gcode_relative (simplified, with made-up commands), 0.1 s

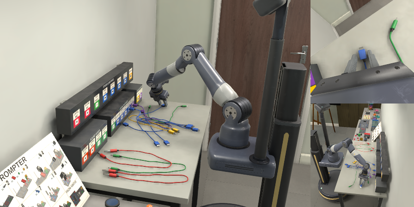R 510 -397 20, -17 -55 -82, -96 29 0, 34. Base. Camera 92 1609 758, 21 -92 -34, -97 -24 3

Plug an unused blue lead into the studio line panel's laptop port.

G91 G1 X-0.3 Y-1.0 Z-1.9
